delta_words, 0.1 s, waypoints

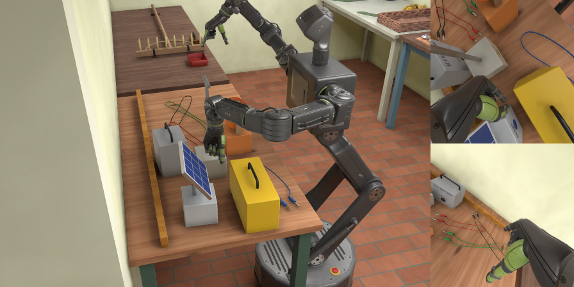R -26 665 1968, 0 100 0, -97 0 -22, 72, tips 15 -12 123, 16 105 124, 6 44 75, -10 40 67, -21 39 59. L -5 915 1347, 15 77 -61, 24 -63 -74, 0, tips 15 -37 124, 16 -58 126, 6 -44 74, -10 -40 66, -22 -39 59. Base. Camera 1891, -2 53 85, 100 3 0

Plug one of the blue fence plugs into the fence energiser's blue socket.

R right 0 tipaway 0 close 1t500500500i500500500m500500500r500500500l499500501 L left 7 down 20 near 17 tipnear 5 cw 8 tipright 1t500500500i500500499m500500500r500500500l500500500 B500500500
